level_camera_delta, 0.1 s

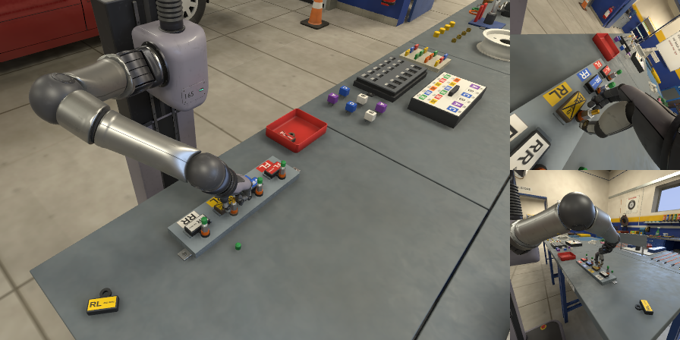R -22 622 557, -1 100 -1, 63 1 78, 24, tips 13 21 105, 20 58 106, 6 57 105, -8 34 55. Base. Camera 1524, 3 68 74, 100 -4 0

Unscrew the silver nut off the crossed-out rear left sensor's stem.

R501500502501563499501t500500500i500500500m500500500r500500500 B500500500
